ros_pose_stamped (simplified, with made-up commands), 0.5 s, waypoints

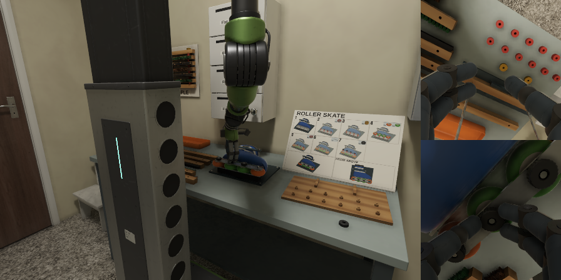R 323 -43 84, -1 0 -100, -66 -75 0, 17, tips 0 -18 146, 12 16 146, -12 16 146. L 219 500 278, 0 0 -100, -40 92 0, 28, tips 0 23 146, 12 -22 146, -12 -22 146. Base. Camera -499 -523 426, 79 56 -26, 58 -82 -3
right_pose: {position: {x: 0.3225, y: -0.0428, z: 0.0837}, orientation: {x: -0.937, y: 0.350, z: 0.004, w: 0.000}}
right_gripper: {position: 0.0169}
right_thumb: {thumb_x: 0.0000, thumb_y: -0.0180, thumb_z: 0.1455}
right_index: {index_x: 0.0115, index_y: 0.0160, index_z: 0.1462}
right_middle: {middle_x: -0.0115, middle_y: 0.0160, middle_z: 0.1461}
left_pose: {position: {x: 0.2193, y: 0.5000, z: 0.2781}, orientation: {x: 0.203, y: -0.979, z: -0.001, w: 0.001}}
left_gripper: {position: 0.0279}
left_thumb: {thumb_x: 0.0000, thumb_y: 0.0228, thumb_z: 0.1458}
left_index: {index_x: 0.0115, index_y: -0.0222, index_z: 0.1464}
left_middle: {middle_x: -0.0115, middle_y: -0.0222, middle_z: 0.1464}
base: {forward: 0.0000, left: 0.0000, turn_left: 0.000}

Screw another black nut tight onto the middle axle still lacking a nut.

right_pose: {position: {x: 0.3209, y: -0.0440, z: 0.0857}, orientation: {x: -0.948, y: 0.317, z: 0.004, w: 0.000}}
right_gripper: {position: 0.0216}
right_thumb: {thumb_x: 0.0000, thumb_y: -0.0200, thumb_z: 0.1455}
right_index: {index_x: 0.0115, index_y: 0.0191, index_z: 0.1462}
right_middle: {middle_x: -0.0115, middle_y: 0.0190, middle_z: 0.1461}
left_pose: {position: {x: 0.2187, y: 0.5000, z: 0.2785}, orientation: {x: 0.203, y: -0.979, z: -0.001, w: 0.000}}
left_gripper: {position: 0.0282}
left_thumb: {thumb_x: 0.0000, thumb_y: 0.0227, thumb_z: 0.1458}
left_index: {index_x: 0.0115, index_y: -0.0227, index_z: 0.1467}
left_middle: {middle_x: -0.0115, middle_y: -0.0221, middle_z: 0.1464}
base: {forward: 0.0001, left: 0.0005, turn_left: 0.000}
